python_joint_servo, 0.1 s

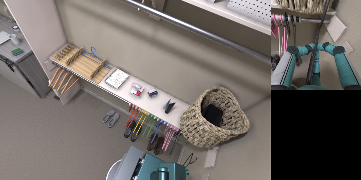R joints 2 -6 139 100 -107 71, 310 228 1014, 32 88 -34, 86 -43 -29, 5, tips 0 -9 151, 10 6 151, -10 6 153. Torso joints 627. Base. Camera -159 -131 2320, -13 54 -83, 90 42 14
arm.servo_j([0.027, -0.098, 2.429, 1.750, -1.865, 1.236])
arm.gripper.move(0.005)
arm.move_thumb(0.000, -0.009, 0.151)
arm.move_index(0.010, 0.006, 0.151)
arm.move_middle(-0.010, 0.006, 0.153)
torso.move(0.627)
base.move(0.000, 0.000, 0.000)

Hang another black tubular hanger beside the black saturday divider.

arm.servo_j([0.027, -0.102, 2.435, 1.750, -1.864, 1.236])
arm.gripper.move(0.001)
arm.move_thumb(0.000, -0.002, 0.150)
arm.move_index(0.010, 0.006, 0.152)
base.move(0.002, 0.000, 0.001)
